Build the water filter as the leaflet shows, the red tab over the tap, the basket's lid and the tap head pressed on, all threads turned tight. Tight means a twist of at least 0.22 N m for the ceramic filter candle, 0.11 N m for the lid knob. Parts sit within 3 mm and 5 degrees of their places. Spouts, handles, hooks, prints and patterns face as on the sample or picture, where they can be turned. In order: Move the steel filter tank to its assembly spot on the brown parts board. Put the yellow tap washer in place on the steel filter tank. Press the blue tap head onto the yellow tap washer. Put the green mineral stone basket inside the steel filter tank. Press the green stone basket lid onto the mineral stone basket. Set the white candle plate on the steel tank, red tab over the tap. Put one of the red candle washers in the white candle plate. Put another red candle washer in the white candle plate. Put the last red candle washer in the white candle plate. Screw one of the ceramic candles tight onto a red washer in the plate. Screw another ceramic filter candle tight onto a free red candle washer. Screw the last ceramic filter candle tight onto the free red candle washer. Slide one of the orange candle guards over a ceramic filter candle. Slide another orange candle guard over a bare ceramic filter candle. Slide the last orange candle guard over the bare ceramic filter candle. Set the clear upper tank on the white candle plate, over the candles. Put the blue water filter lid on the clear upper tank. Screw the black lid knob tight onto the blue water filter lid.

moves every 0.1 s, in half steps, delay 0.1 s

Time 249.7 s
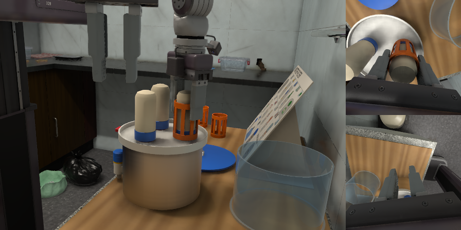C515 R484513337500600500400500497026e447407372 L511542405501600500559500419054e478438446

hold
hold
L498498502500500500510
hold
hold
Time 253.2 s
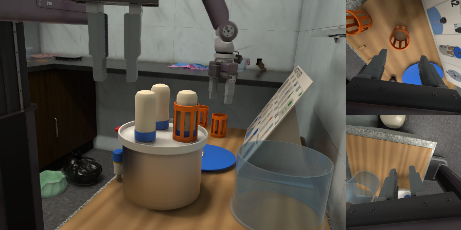C515 R484513337500600500400500497026e447407371 L546554504500600499556500417067e505440504

L505534514
L500518500
hold
hold
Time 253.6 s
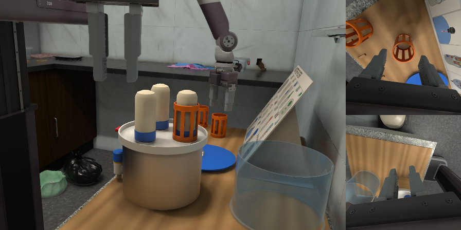C515 R484513337500600500400500497026e447407372 L547562509500600500555500417067e506449507

hold
L498498502
hold
L498504500
L498516500
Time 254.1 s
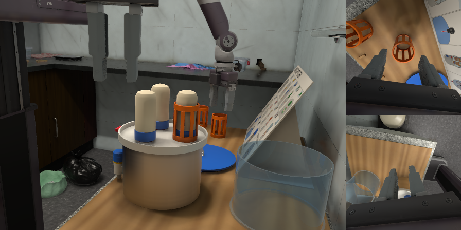C515 R484513337500600500400500497026e447407372 L548562509501600500555500417067e506449507

L498536500500502500500
L496556502
L496558502
L498544500
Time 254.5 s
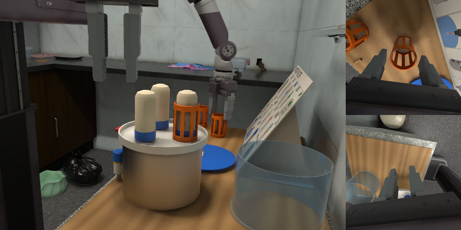C515 R484513337500600500400500497026e447407372 L547572509500600500555500416067e506456507

L498524500
hold
hold
hold
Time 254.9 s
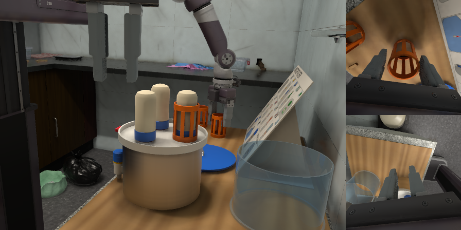C515 R484513337500600500400500497026e447407372 L547576509500600500555500416067e506463507

L500498500500500500483
hold
hold
hold
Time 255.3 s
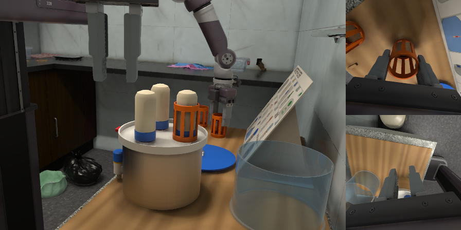C515 R484513337500600500400500497026e447407372 L548576509500600500555500416054e506463507

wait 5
L496498500
hold
L498498500
hold
L498496500
L498484500
